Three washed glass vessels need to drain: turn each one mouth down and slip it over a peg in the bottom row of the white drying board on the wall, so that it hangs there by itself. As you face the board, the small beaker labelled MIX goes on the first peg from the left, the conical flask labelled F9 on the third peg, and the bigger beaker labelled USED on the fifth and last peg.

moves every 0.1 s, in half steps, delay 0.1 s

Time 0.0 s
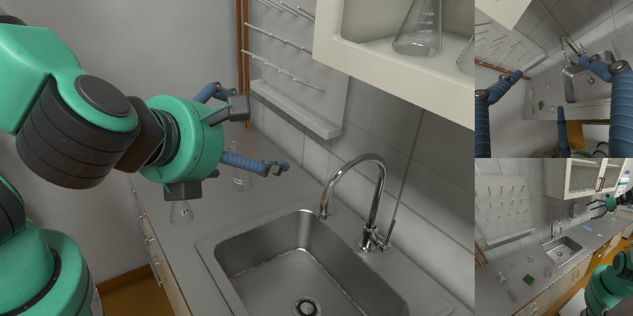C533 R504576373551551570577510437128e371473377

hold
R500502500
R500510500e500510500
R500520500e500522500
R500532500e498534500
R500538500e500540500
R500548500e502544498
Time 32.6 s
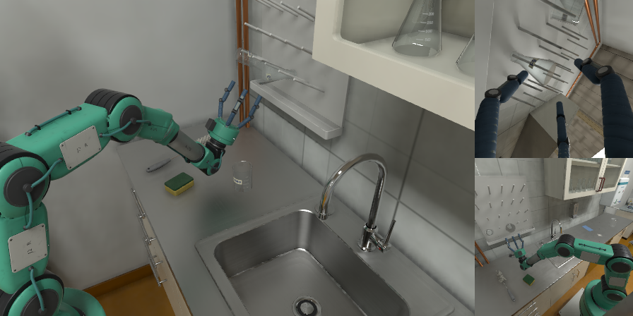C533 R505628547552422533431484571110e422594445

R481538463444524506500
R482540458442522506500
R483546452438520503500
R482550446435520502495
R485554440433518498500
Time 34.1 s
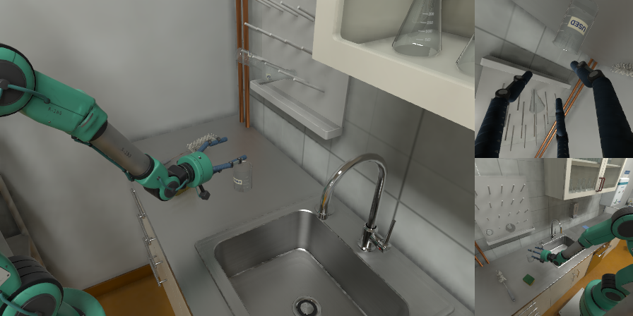C533 R490670506562526574462593499094e396549391

R479556473444484496500
R485550484455486496500
R492542491467490498500
R496530499480494500500
R500522502
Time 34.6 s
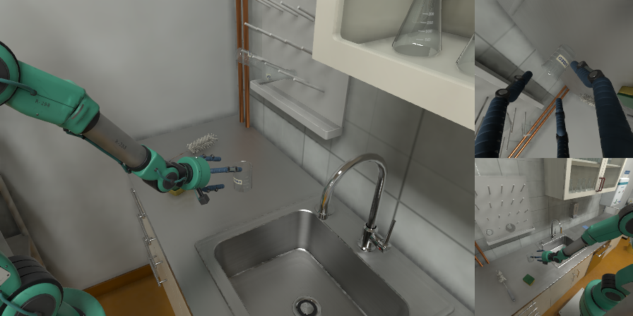C533 R487681502556549567468587463094e395546390

R502512502
hold
hold
hold
R505504507
R511510514
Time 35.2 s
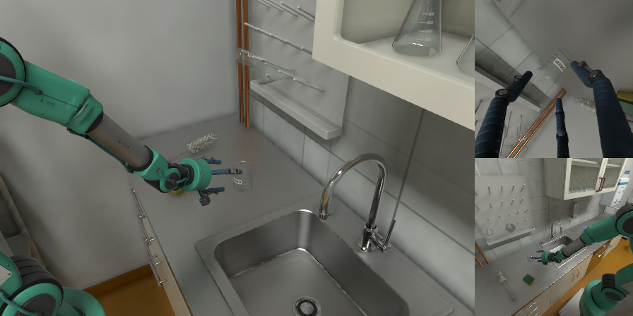C533 R487683502556550566468587462094e397546392

R521520525
R526526530
R528530533
R526528532
R523522526500500500500
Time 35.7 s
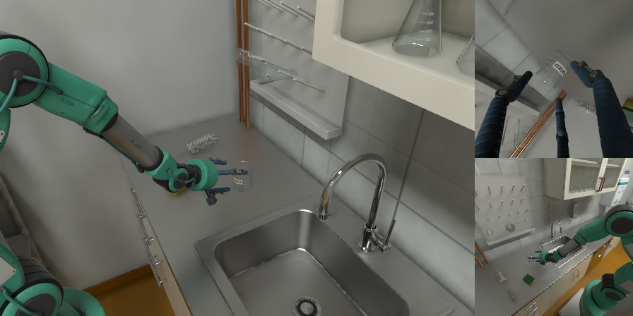C533 R493689509556550566468587462094e404550401

R518518521
R510512512
R505508507
hold
hold
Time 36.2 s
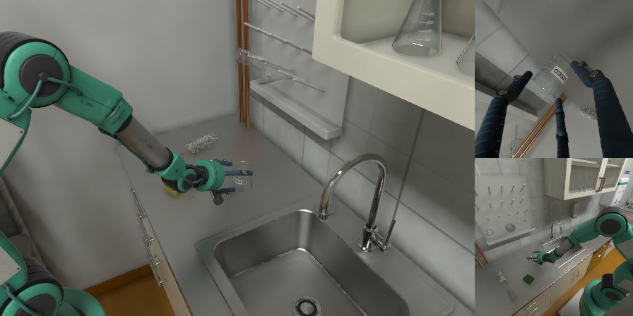C533 R496693514556550566468587462094e408553406

hold
hold
hold
R502500500500500500479
R502500502
hold
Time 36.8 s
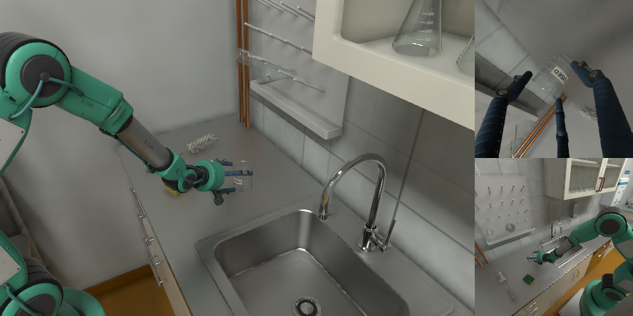C533 R496693514556550566468587462094e408553406

hold
R500500500
hold
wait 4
R500496500
R500488500
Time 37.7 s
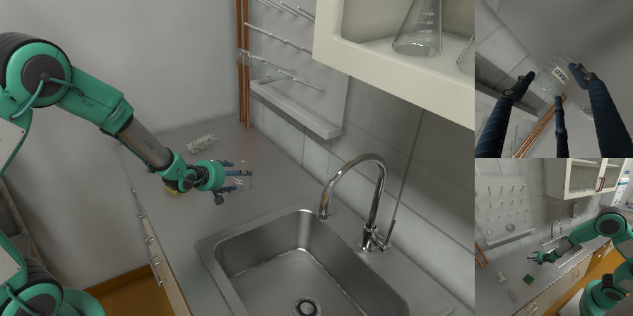C533 R496693514556550566468587462083e408553406

R500474500504502501500
R502464500511504502500
R506458501519508505500
R512454500530512507500
R516454499542516509500
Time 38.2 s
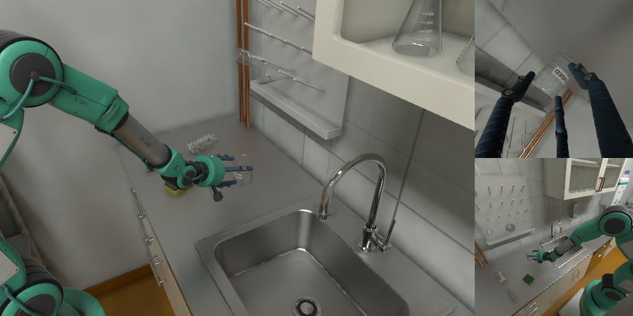C533 R498684514558544569463589475083e405551402

R518456497551520511500
R520458498557520512500
R520456496559518514500
R522454496562514515500
R520452496564510515500
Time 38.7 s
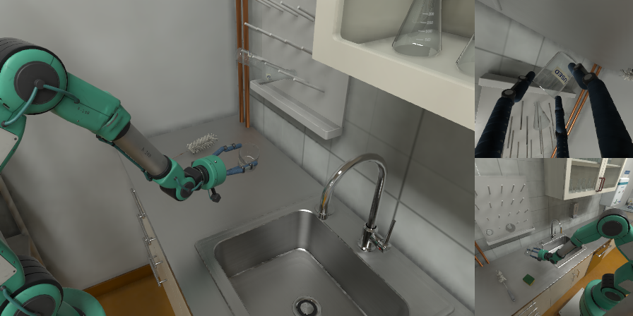C533 R503673513565516574451583525083e407556403

R520452496563508513500
R522448496565504513500
R522446496563502513500
R522446496563498513500
R518444497565494513500
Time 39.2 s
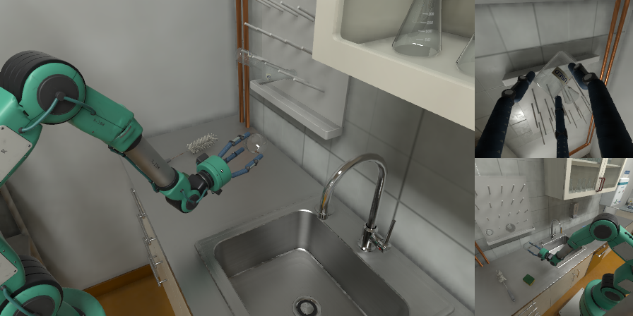C533 R508660512568484572443550565083e413563408

R519444494565490513500
R519442494563488511500
R519440494563484509500
R519440494562480507500
R519440494562478507500
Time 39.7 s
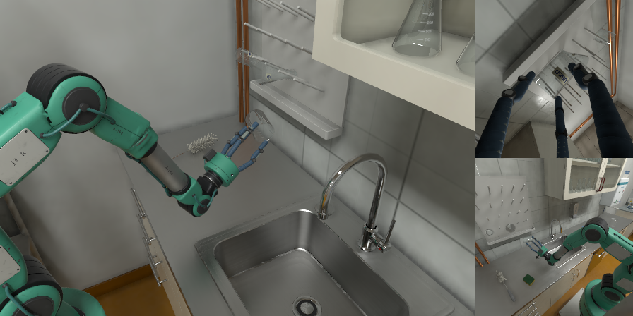C533 R513645511562454563430504572083e420572414

R519438494560476505500
R517438493558472504500
R519440494557468502500
R519438492557466500500
R519440494555464498500
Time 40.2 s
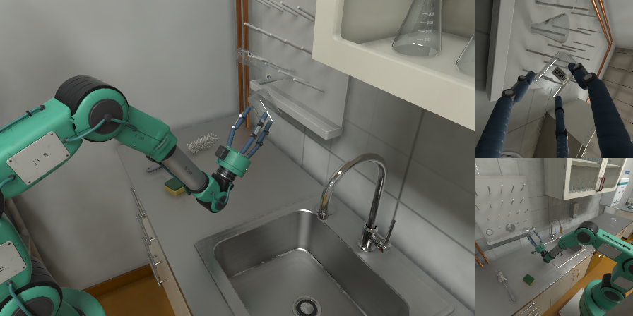C533 R517629509550427547415469543083e427580420

R517440493550462497500
R517442493548460493500
R517442493547458491500
R519442494545454490500
R517442495543454488500
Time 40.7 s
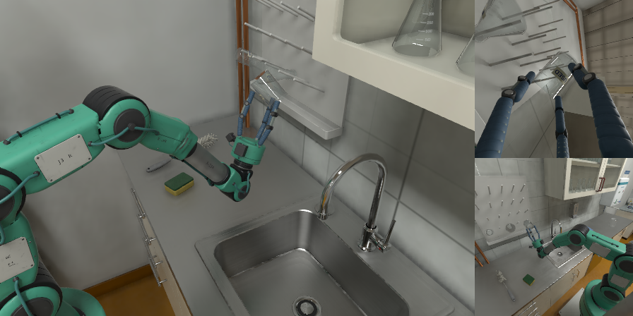C533 R522614508532409526406466494083e435590425

R517448493538456487500
R520458496530462488500
R520470498523470490500
R516480499517478493500
R513492504509486496500
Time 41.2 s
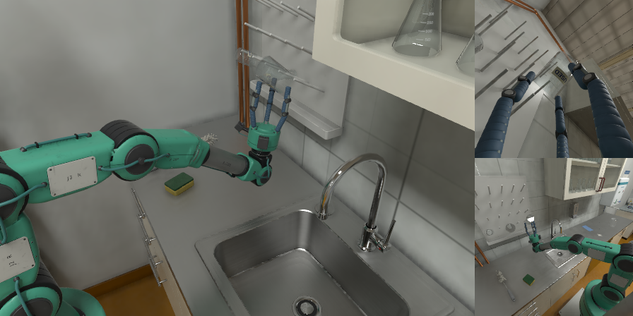C533 R527605507516402509411482458083e436610425

R511498504504492499500
hold
hold
Re493520493
hold
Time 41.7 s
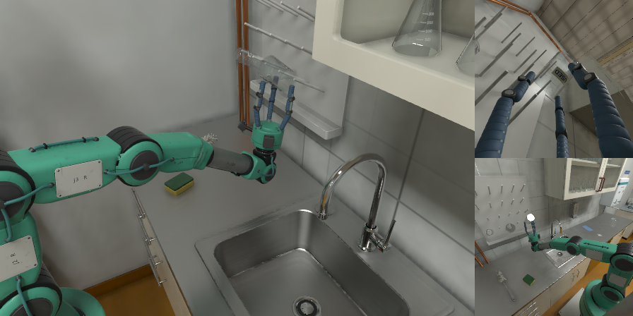C533 R528605507515401508412483455083e437613426

hold
hold
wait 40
R502500502
R507504503
R518512507
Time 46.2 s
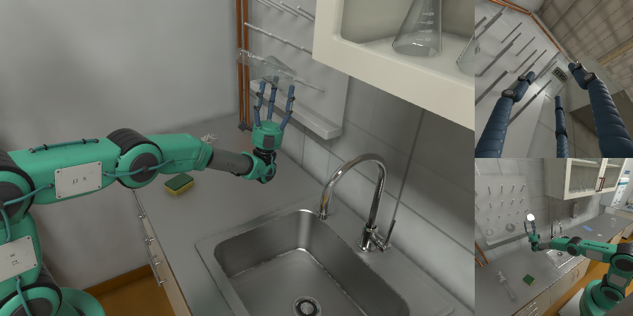C533 R529605508515401508412483455083e437614426

R526518511
R536524518
R543526523
R549528526
R551532525
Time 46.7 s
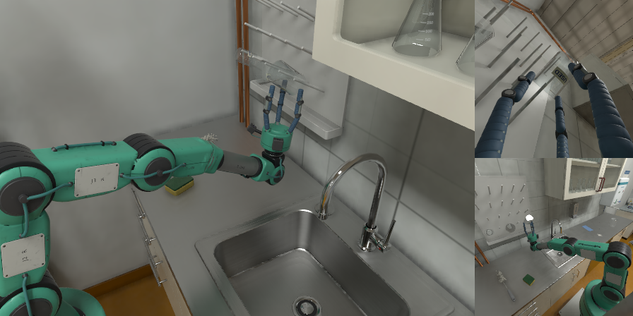C533 R538611512515401507412484455083e445622432

R545530522
R536528518
R522524510
R513520506
R505512503
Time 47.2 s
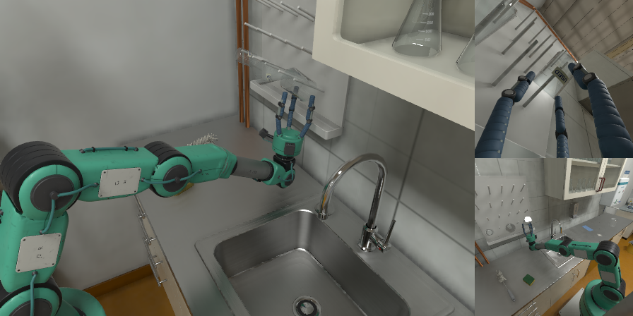C533 R546619517515401508412483455083e452630436

R502508502500500500516
hold
hold
hold
hold
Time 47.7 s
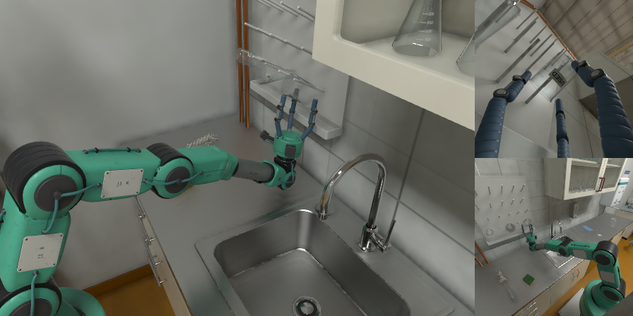C533 R547620517515401508412483455099e452631436

hold
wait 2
R493502497
R482506491500500500504
R464508482
R448504473500500500515
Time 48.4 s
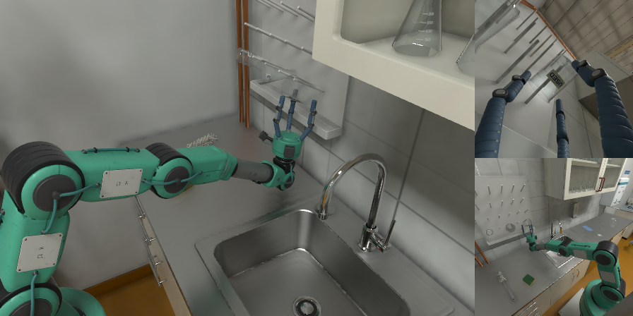C533 R544621516515401508412483455099e450629435

R433494465
R426488461500500500526
R435484467
R464490482502500498500
R489496496
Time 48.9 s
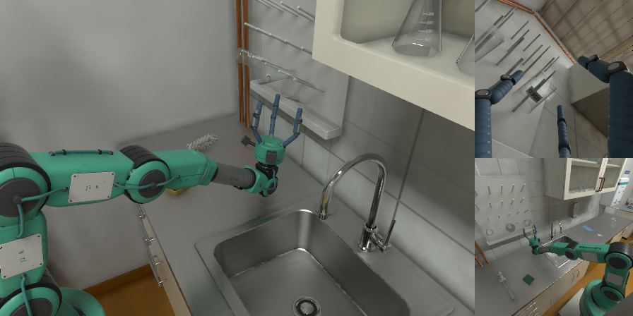C533 R528619507516402509413481455125e437626425

hold
hold
hold
R484496493497500507503
R469490483493500516500
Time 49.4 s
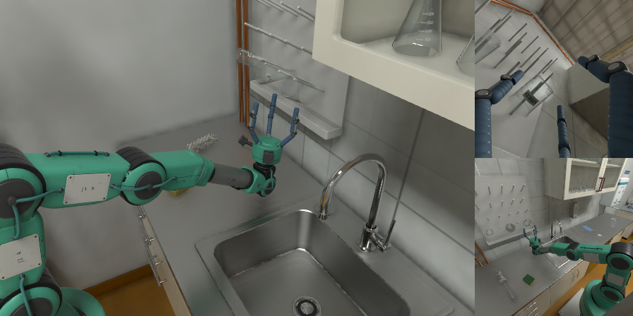C533 R528619507516402508413483455125e436625425

R455486478489500520500
R457488477489500520500
R455490478489500520500
R455486476490500522500
R455488478490500522500
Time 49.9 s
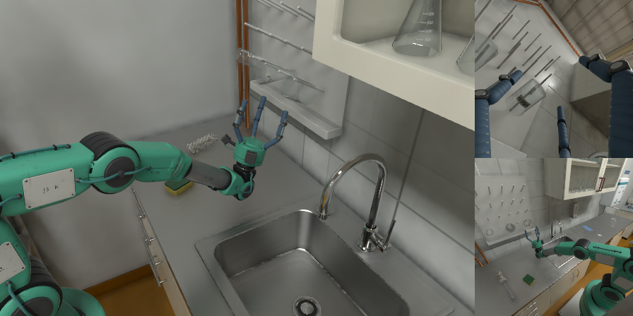C533 R517616502533407518418463457128e421605414

R458488479491500518500
R469492485494500513500
R484496491497502509500
R493498495
R498498498500500500500
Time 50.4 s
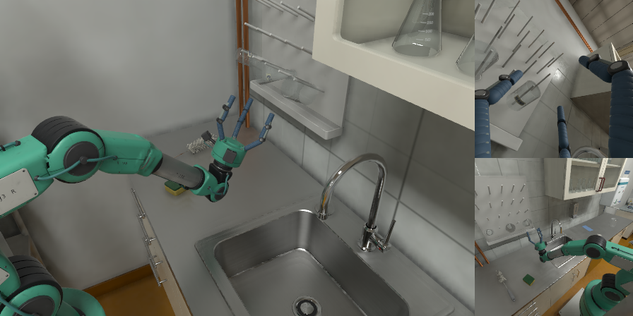C533 R509614498545414523423449461128e412595407

hold
hold
hold
Re518478519
R500500500
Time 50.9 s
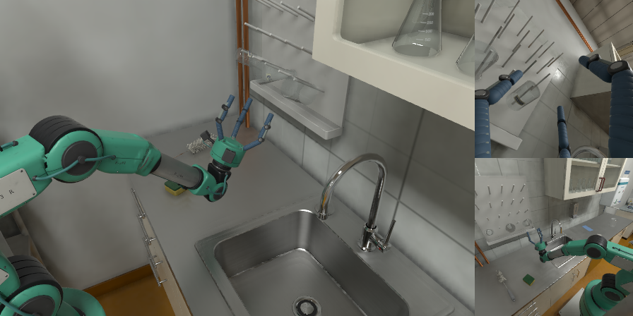C533 R509614497545414523423449460128e412594408

hold
hold
hold
hold
hold
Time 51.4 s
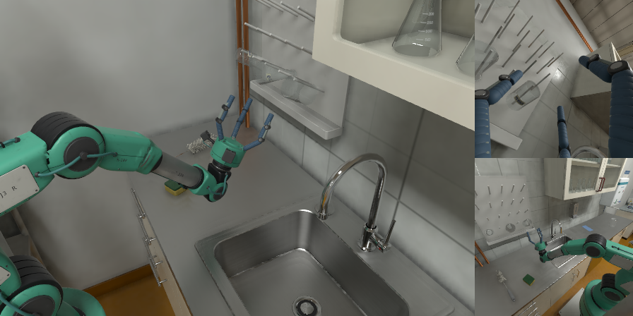C533 R509614498545414523423449460128e413594408

hold
hold
hold
hold
hold
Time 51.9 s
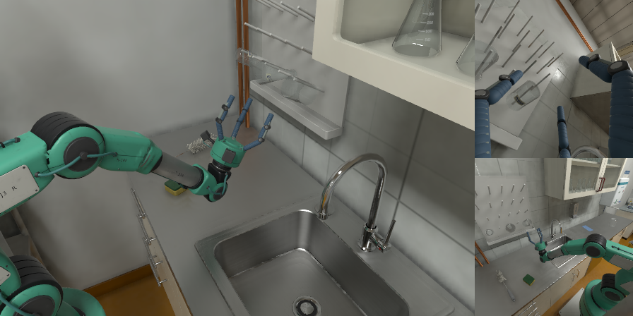C533 R509614498545414523423449460128e413594408

done
